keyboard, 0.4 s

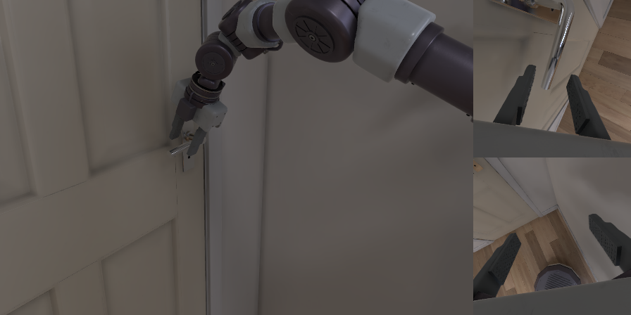R 490 79 779, -43 77 48, 75 1 66, 104. L -114 277 811, -36 88 33, 72 48 -50, 46. Camera 1310, 0 35 94, 100 -1 0

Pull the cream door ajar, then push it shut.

L> d48 r54 s39 z41
